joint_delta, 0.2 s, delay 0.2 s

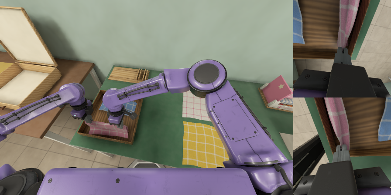R joints 105 -10 65 87 -39 -74 24, 334 143 113, -19 4 -98, 97 -16 -19, 3. L joints 64 79 104 124 -57 -113 -19, 364 322 113, -19 3 -98, -97 16 20, 2. Torso joints 757. Base. Head 0 55. Camera 122 0 682, 57 0 -82, 0 -100 0

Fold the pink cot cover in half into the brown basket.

R365502492300601396349501 L523319442268588382523501 B500500500
